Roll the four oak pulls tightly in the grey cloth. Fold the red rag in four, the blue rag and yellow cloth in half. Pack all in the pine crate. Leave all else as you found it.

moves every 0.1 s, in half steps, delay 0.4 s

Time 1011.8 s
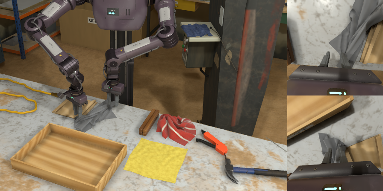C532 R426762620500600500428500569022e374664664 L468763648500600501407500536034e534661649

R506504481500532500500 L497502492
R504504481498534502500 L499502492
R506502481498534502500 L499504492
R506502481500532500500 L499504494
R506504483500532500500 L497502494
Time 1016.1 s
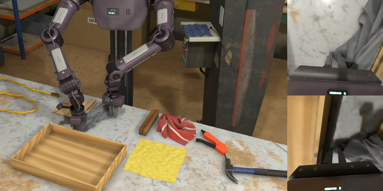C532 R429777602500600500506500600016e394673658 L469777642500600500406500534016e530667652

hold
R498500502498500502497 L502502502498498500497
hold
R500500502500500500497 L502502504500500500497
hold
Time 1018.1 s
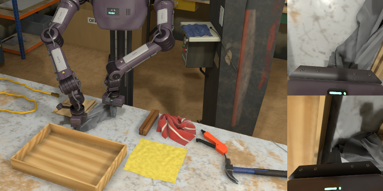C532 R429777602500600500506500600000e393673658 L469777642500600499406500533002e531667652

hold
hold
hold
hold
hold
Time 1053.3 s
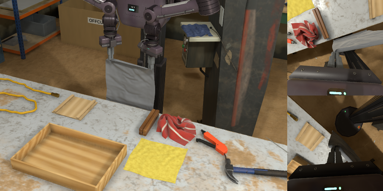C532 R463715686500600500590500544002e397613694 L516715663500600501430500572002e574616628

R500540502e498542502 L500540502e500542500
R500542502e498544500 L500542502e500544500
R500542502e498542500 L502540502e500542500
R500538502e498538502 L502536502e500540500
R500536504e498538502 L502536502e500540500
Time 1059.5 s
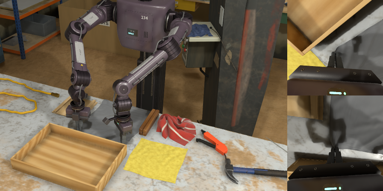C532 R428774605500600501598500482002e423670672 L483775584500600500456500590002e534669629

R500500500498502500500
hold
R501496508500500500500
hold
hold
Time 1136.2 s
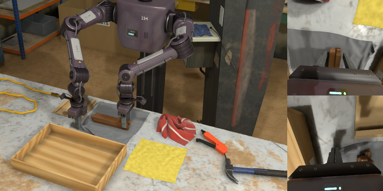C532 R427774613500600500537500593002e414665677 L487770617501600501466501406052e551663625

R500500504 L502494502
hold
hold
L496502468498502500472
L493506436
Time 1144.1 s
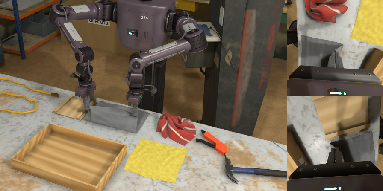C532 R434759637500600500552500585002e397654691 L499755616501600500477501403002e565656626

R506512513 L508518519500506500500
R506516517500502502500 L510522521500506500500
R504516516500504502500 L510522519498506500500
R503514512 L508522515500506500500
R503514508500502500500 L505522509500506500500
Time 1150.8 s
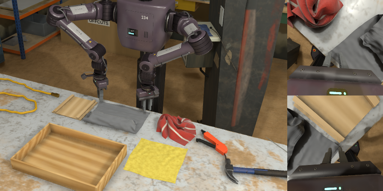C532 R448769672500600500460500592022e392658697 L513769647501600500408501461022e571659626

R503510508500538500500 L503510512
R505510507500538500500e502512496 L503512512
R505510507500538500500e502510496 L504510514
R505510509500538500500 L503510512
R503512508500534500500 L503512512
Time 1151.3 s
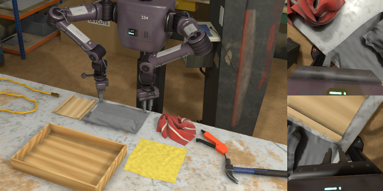C532 R449770673500600500482500598022e392660697 L514770649501600500408501461022e570660626

R501518506498520500500 L503518508
R500524504 L500524504e502524498
R500520502500502500500 L500520502e508530501
R502512500 L502512502e508520501
R502506502 L502506500e504512502
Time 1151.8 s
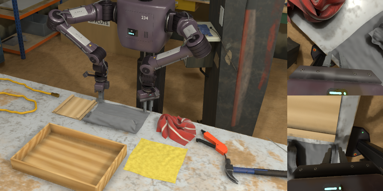C532 R449775675500600500516500599022e392665698 L515775652501600500408501460022e569663626

Le502506500
hold
hold
hold
R500502502500500500496 L502504502500500500496
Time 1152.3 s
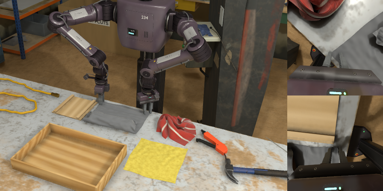C532 R450778675500600500517500599022e392667697 L514777652500600500408500460022e571668626

hold
hold
hold
R500502502502498500497 L502504502500500500497
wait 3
R500502502500500500497 L502504502500500498496
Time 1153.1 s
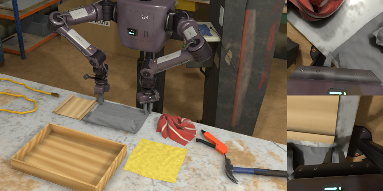C532 R450778675500600499517501598018e392667697 L514777652500600500408500460018e571668626

hold
hold
hold
R500502502502500500497 L502504502500500500497
hold
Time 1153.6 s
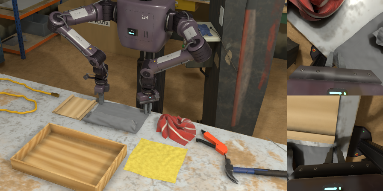C532 R450778675500600500517500599012e392667697 L514777652501600500408500460012e571668626

R500502504500500500497 L502504502500500500497
hold
L502504502500500500497
hold
hold
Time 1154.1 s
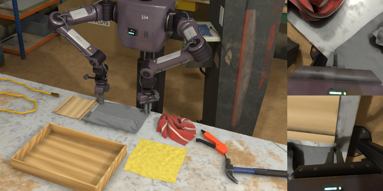C532 R450777675500600500517500599003e392667697 L514777652500600500408500460003e571668626

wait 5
L500494500
L496484498500500500526
L491472493
L491468491
L493478495
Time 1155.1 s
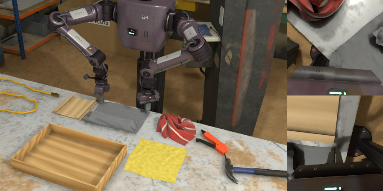C532 R450778675500600499517501599003e392667697 L514777652500600500408500460000e571668626

hold
R500502502
hold
hold
L501518508
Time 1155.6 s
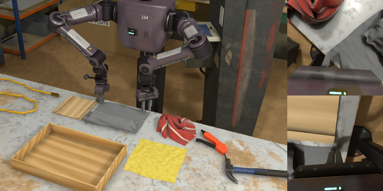C532 R450777675500600500517500599003e392667697 L513772650500600500408500460026e571664626

L502536514
L501532510
L498518504
hold
L500504502500500500496
hold
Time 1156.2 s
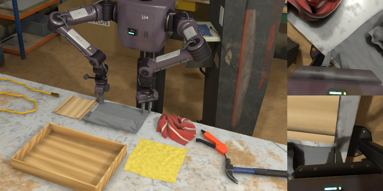C532 R450778675500600500517500599003e392667697 L513777652500600500408500460026e570667626

hold
L502504502500500500497
hold
hold
L502504502500500500497
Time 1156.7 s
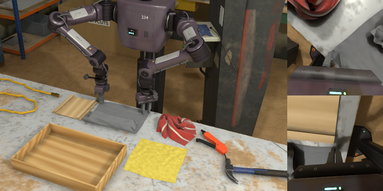C532 R450777675500600500517500599003e392667697 L512777652500600500408500460022e569668626

hold
L502504500500500500496
hold
L502504500500500500497
hold
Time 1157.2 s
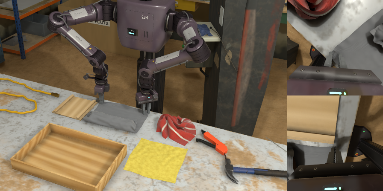C532 R450777675500600500517500599003e392667697 L512777652500600500408500460017e569668626

hold
L502504502500500498497
hold
L502504502500500500497
hold
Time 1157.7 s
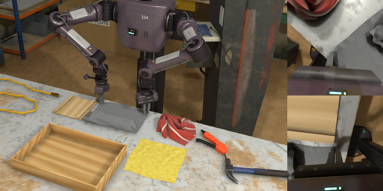C532 R450777675500600500517500599003e392667697 L512777652500600500408500461011e569668626

hold
hold
hold
hold
hold
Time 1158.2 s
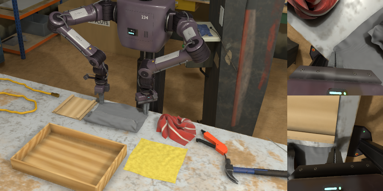C532 R450777675500600500517500599003e392667697 L512777652500600500408500461002e569668626

hold
R495492494 L499494492500496498500
R492482485 L494484483500490498500e496484496
R489476477500502502500 L489476477500486500500
R489476477500504502500 L491476477498484500500
R491476477500504500500 L491476477498482500500
R491478477500504500500 L491478475500482500500
R489476473500506500500 L491476473500478500500
R487474471500506500500 L489474471500474500500
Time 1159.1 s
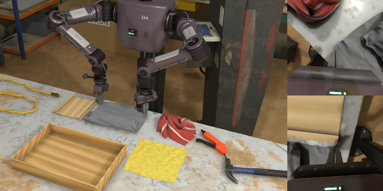C532 R448775671500600500517500598003e392665697 L511775649500600500411501455002e569666626

R487474471500506500500 L488474469500474500500
R489474471500506502500e507478491 L488474469500476498500
R488474469500506502500e507480491 L489474471500474498500
R489474471500506500500e507486493 L490474469500474500500
R486476469500506500500 L490476469500472500500
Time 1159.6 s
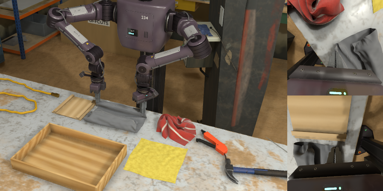C532 R445768664500600500522500597003e391661698 L507768641500600500421500438002e570663626

R486478467500506500500 L488478469498470500500
R486480467500506500500 L486480469498470500500
R486480469500506502500 L488480467500470500500
R486480469500506502500 L488480467500470500500
R486480469500506500500 L488480467500470498500
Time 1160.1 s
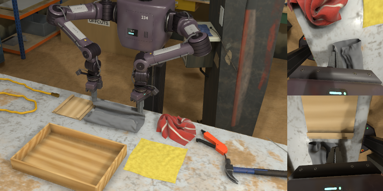C532 R442761654500600500528500596003e393656697 L504761631500600501442501419002e570660626

R486484469500506500500 L488484469500470498500e480490498
R487490471500508500500 L489490471500470500500e480482498
R489492473500508500500 L491492473498470500500e480480500
R489492473500508502500e514498482 L491492473498470500500e482490500
R489492475500508502500e514496484 L491492473500470500500e484502498
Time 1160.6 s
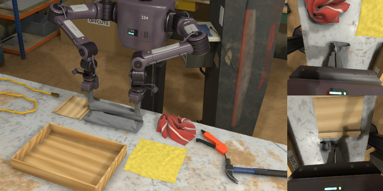C532 R438755645500600500534500594003e394654695 L500756622501600501467501406002e567658626

R489490471498508500500 L491492471500470500500
R487498471500506500500 L491498471500468500500
R487498471500506500500 L488498469500468500500
R489500471500508502500 L488500469500468498500
R489500471500506502500 L491500473498470498500
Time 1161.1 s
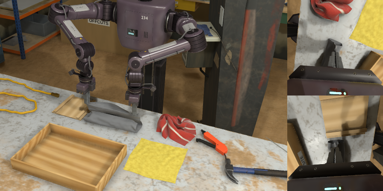C532 R435753636500600500541500591003e397653692 L497753614500600501495501400002e564656625

R494500483500504500500 L496500484498482500500
hold
R500498504 L502498502
hold
hold
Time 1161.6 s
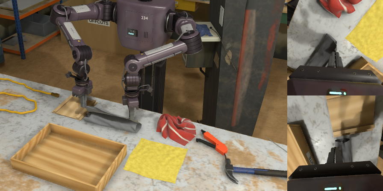C532 R431754628500600501546499589003e400654688 L493754605500600501524501403002e560658625

hold
R498510496 L499510494500494498500
R495522491500504502500 L498522486500488498500
R492528487500506502500 L496528484500486500500
R490526487500504500500 L496526484500486500500
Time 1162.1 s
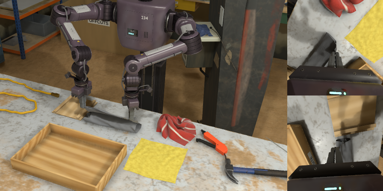C532 R431753628500600500547500589003e400654688 L493754605500600501525501403002e560658625

R493526493500504500500 L499526490498488500500
R498526496498506500500 L500526496498492500500
R498528500 L502528500500494500500
R498526500500504502500 L502528498500494500500
R500526502 L502526502
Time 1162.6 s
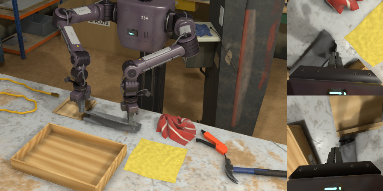C532 R430760624500600501549499587003e402659686 L492760601500600501535501406002e556663625

R501524506500502500500 L505524506e490512501
R501522510 L505524509e490508501
R501522512 L505522511
R506524517 L508522515
R508524521 L510524519
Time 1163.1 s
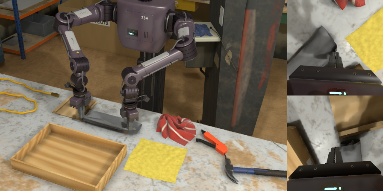C532 R429768624500600500552500585003e404663684 L492767601500600501539501408002e555667625

R506514515 L508516515
R501502508 L505504507
hold
hold
hold
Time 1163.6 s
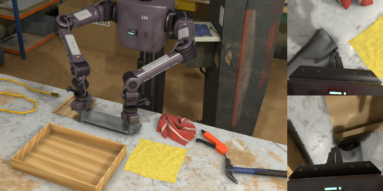C532 R431774627500600500552500585003e403666685 L493774604500600501539501408002e555670625

hold
hold
R500502502 L502502502
R498506504 L504506504
R499508506 L504508504
R498506504 L504508504
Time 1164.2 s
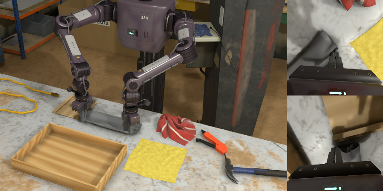C532 R431774628500600500553500585003e403666685 L493774604500600501539501408002e555670625

R498504504
hold
hold
hold
R496502500 L504500498
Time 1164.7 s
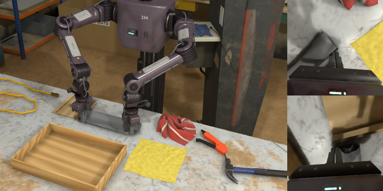C532 R431776628500600500552500585003e403667685 L493776605500600501539501408002e555671625

R496504498 L502502496
R496506498e513502486 L501504494
R496504496 L503504494
R496500498 L504502498
hold
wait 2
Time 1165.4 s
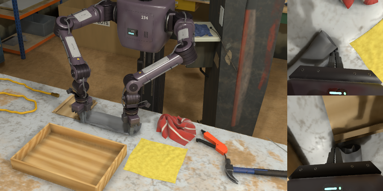C532 R430777627500600500552500585003e404667684 L493777603500600501539501408002e555671625

R494500499500500502515 L504500496500498498516
R492500497 L503500492
R494500499 L505500493
hold
hold
hold
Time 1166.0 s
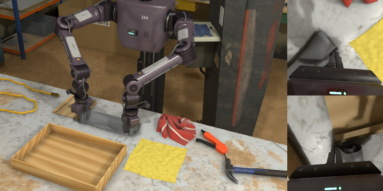C532 R430777626500600500552500585003e404667684 L493777602500600501540501408002e554671625

hold
R500494502 L498494502
R498474496 L502474496
R493454493 L503454490500504500500
R494452497500494500500 L505454491500516500500
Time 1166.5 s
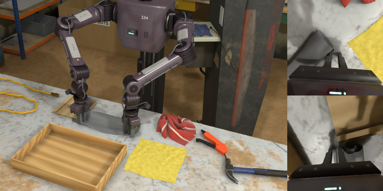C532 R429777626500600500552500585018e404667684 L494777602500600501540501408018e554671625

R496462502500488500500 L506464495500530500500
R494468503500484500500 L506468497500536500500
R494468503500484500500 L508468497500538500500e498470498
R494468503500486500500 L508468497500538500500
R494472505500486500500 L506470499500536500500
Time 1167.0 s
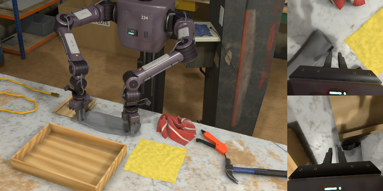C532 R428769625500600500550500587018e403662685 L494769600500600501532501405018e556666625

R496482504 L504482502500522500500
hold
hold
hold
R502498502500498500500
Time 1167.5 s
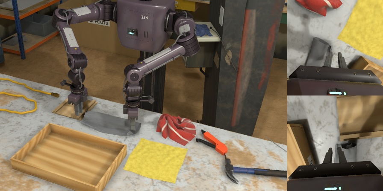C532 R426761625500600500538500592018e401658687 L495761599501600501500501400018e557660625

L497498506500502500540
L477496527500508500540
L455496547500514500540
L446496559498518500540
L445494561498518500540
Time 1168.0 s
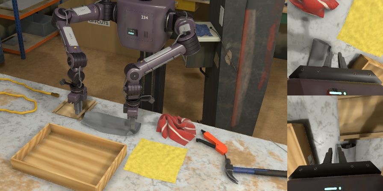C532 R426761625500600500537500593018e401657687 L495761599501600501497501400018e557659625

L445494561500518500540e452498505
L446496557500518500540e449498508
L451502550500516500536e449504510
L452508542500514500500e451508510
L454514540500514500500
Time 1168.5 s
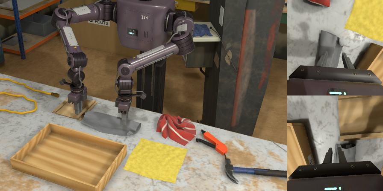C532 R426761625500600500537500593018e401657687 L484760610501600500484500401053e550659625

L458514537500512500500
L476508523500508502500
L493500509
hold
hold
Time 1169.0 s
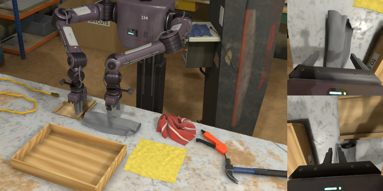C532 R426761625500600500537500593018e401657687 L469762624501600500468500405104e534661629

hold
hold
hold
hold
L504498500
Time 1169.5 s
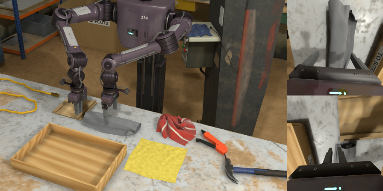C532 R426761625500600500537500593018e401657687 L466763626500600500466500406104e533661629

L506498499
hold
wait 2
L502530502
L502558502
L502560502
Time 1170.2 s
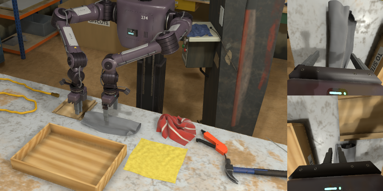C532 R426761625500600500537500593018e401657687 L467763626500600500466500406104e534661629

L502544502500500500500
L502522502
hold
L502498502
L502498502500500500466
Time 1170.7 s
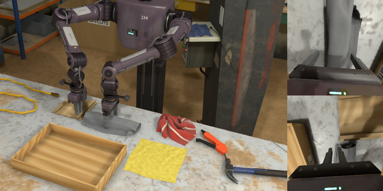C532 R426761625500600500537500593018e401657687 L467774626501600500466500406104e531668630

hold
hold
hold
hold
hold
hold
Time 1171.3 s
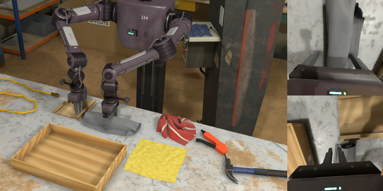C532 R426761625500600500537500593018e401657687 L467775626501600500466500406104e531669630

hold
hold
hold
L502498502500500500497
hold
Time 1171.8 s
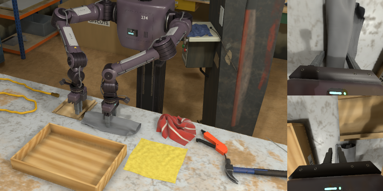C532 R426761625500600500537500593018e401657687 L467775626501600500466500406070e531669630

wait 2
L502500502500500500497
hold
L502498502500500500497
L502498502
L502498502500500500497
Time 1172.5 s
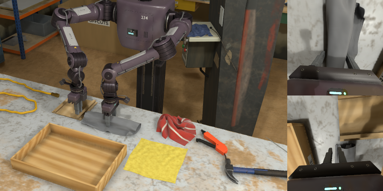C532 R426761625500600500537500593018e401657687 L467775626501600500466501406064e531669630

hold
L502500502500500500497
hold
L502498502500500500497
hold
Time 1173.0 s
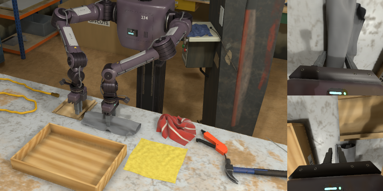C532 R426761625500600500537500593018e401657687 L467775626501600500466501406058e531669630

L502498502500500502497
hold
L504500502500500500497
hold
L502498502500500500497
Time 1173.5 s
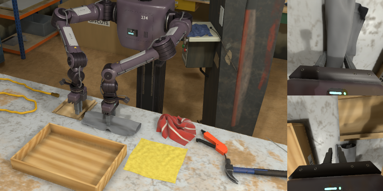C532 R426761625500600500537500593018e401657687 L467775626501600500466501406049e531669630

hold
L502500502500500500497
hold
hold
hold
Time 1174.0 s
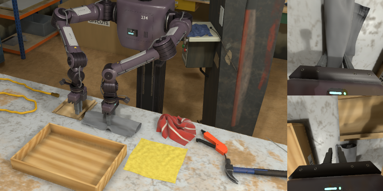C532 R426761625500600500537500593018e401657687 L467775626501600500466501406045e531669630

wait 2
L502492502
L502484502
L502478502
L502474502e500480500
L502472502
L502472502
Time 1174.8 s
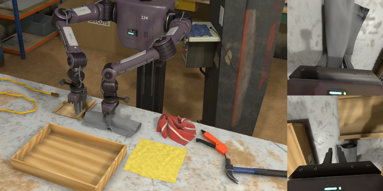C532 R426761625500600500537500593018e401658687 L467774626501600500466501406044e531669630

L502470502
L502468500
L502466500
L502468502
L502478502
